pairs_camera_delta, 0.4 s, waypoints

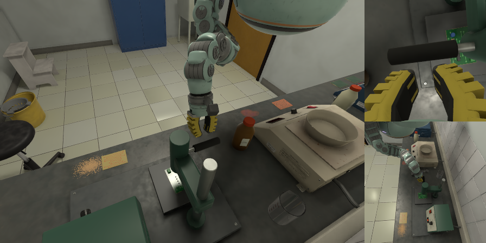R 65 27 545, 11 88 46, -91 28 -32, 20. Camera 640, 3 -70 -71

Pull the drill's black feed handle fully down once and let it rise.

position x=+11 y=+30 z=-3 rotation rx=-0.6 ry=+0.3 rz=-0.2 grip=-2
